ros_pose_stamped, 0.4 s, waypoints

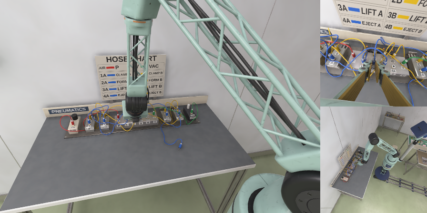R 358 -718 81, -2 -66 -75, -100 2 0, 12. Base. Camera 434 107 721, -23 -80 -56, -97 25 5
pose: {position: {x: 0.3578, y: -0.7178, z: 0.0811}, orientation: {x: 0.655, y: -0.669, z: 0.244, w: 0.252}}
gripper: {position: 0.0122}
base: {forward: 0.0000, left: 0.0000, turn_left: 0.000}

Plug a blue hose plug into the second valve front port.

pose: {position: {x: 0.3578, y: -0.7172, z: 0.0815}, orientation: {x: 0.655, y: -0.669, z: 0.246, w: 0.251}}
gripper: {position: 0.0246}
